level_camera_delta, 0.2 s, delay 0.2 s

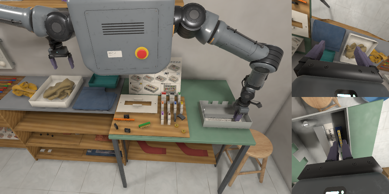R 567 859 794, -1 100 0, -8 0 -100, 16. L -522 549 966, 0 100 0, -100 0 -2, 94. Base. Camera 926, -2 64 77, 100 3 0

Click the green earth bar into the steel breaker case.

R500500500500500500500 L500500500
